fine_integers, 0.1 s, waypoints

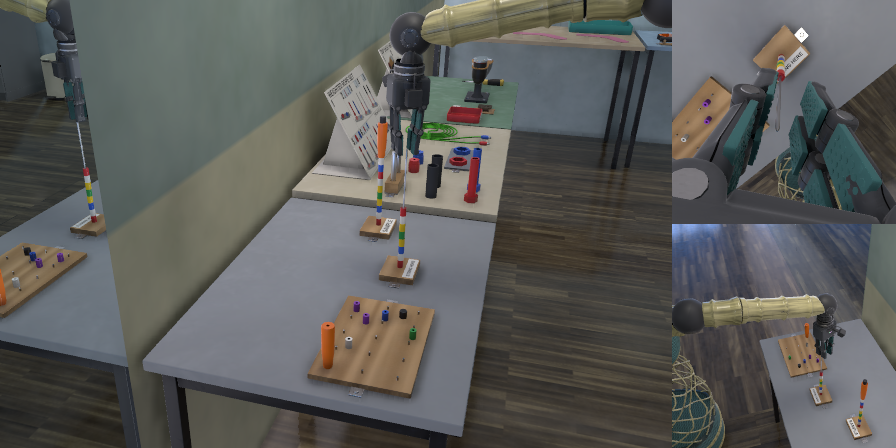R 913 -249 301, 0 0 -100, -71 -70 0, 22. Camera 319 962 744, 48 -76 -43, -84 -54 1
91258,-24938,30061,28970,-12103,8,2246

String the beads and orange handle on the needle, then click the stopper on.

91228,-24907,30715,28976,-12107,25,2246
